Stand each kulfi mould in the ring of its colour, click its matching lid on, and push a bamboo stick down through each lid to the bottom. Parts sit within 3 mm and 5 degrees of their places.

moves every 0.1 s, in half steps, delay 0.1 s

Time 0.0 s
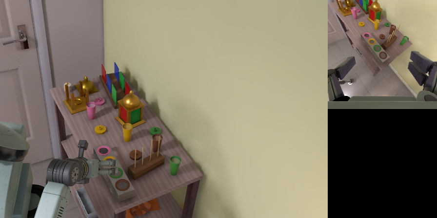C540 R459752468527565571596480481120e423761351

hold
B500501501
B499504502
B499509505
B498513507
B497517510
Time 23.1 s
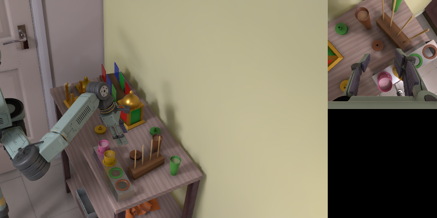C540 R479789546541591497494500400060e409756476

R585498543500496496500
R592502529500496496500
R595506521500496496500
R589512513500496498500
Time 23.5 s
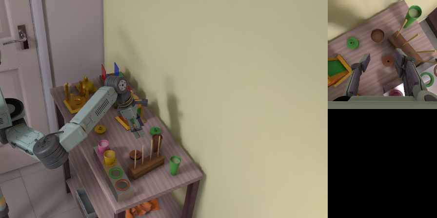C540 R498788555543590498497500400060e421756487

R578518508500496498500
R554522504
R530524500
R512514497
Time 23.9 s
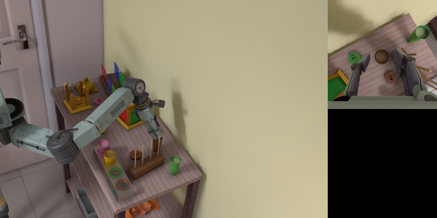C540 R512792557543590499499499400060e427759492

R504506498
hold
hold
R498512500
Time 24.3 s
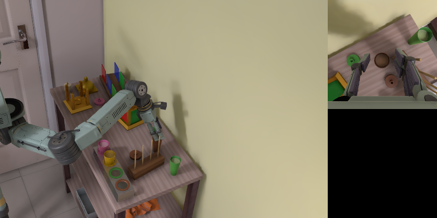C540 R513793557544590499499500400060e427759492

R498526500502500500500
R498540500
R500546500
R500540500
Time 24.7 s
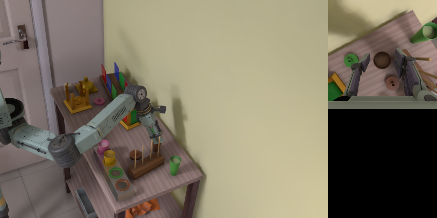C540 R512801557544590500499500400060e427763490

R500528500
hold
R500504500
hold
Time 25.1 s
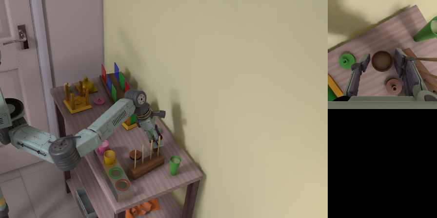C540 R512805557544590500499500400060e427765490

hold
R500500500500500500480
hold
hold
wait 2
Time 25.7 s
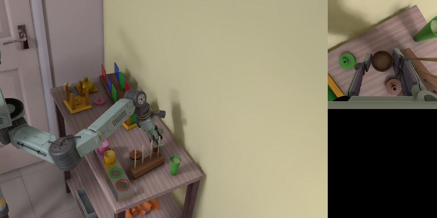C540 R512805557544590500499500400044e427765490

hold
R500496500
R500488500
R500468498
R498444498
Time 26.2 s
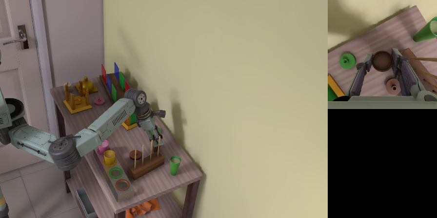C540 R512803557543590500499500400044e427763490

R490420495500502500500e495470510
R483406489500506500500
R473402480500506500500
R462406473498508500500
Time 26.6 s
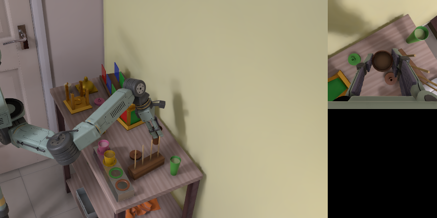C540 R510785555544590499497501400044e424755491

R451416464498510500500
R439426453500510500500
R432440443500510500500e461500461
R431454434500510500500e463514457
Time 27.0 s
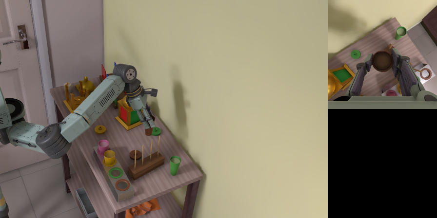C540 R498767546544590496490500401044e415749485

R436468423500510502500
R441478413500510502500
R451490404500510502500
R462502399500510502500e429508452
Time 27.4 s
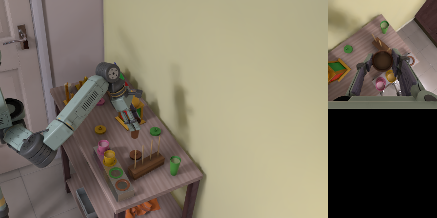C540 R485761529544590493483500401044e403751474

R474516400500510502500
R482530400500510500500
R489550409500510500500
R494570421500510500500
